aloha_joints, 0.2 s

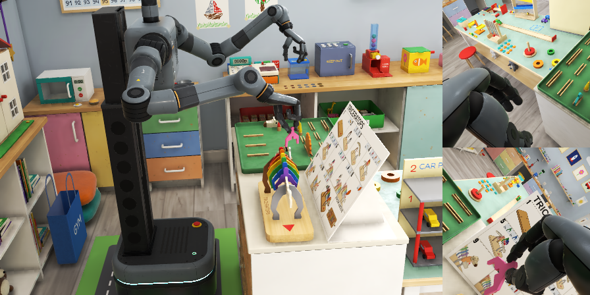R joints -14 71 8 122 45 -52 17, 539 -448 208, 22 -21 -95, 97 18 19, 0, tips 16 33 123, 24 56 125, 6 45 64, -13 42 57. L joints 39 37 0 91 60 -97 7, 633 275 255, -22 -24 -95, -92 36 12, 42, tips 17 -17 124, 26 -76 125, 6 -76 124, -13 -40 66. Torso joints 635. Base. Camera 343 -1961 814, -2 92 -40, 100 0 -6
[0.682, 0.643, -0.002, 1.585, 1.042, -1.699, 0.120, 0.44, 0.017, -0.017, 0.124, 0.026, -0.076, 0.125, 0.006, -0.076, 0.124, -0.013, -0.040, 0.066, -0.244, 1.244, 0.148, 2.121, 0.790, -0.900, 0.302, 0.00, 0.016, 0.033, 0.123, 0.024, 0.056, 0.125, 0.006, 0.045, 0.064, -0.013, 0.042, 0.057, 0.635, 0.000, 0.000, 0.000]

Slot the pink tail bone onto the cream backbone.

[0.681, 0.643, -0.002, 1.586, 1.042, -1.699, 0.120, 0.44, 0.017, -0.017, 0.124, 0.027, -0.076, 0.125, 0.006, -0.077, 0.124, -0.013, -0.040, 0.066, -0.276, 1.218, 0.192, 2.149, 0.671, -1.016, 0.459, 0.01, 0.019, 0.042, 0.120, 0.023, 0.047, 0.121, 0.006, 0.045, 0.064, -0.013, 0.041, 0.057, 0.635, 0.000, 0.000, 0.000]
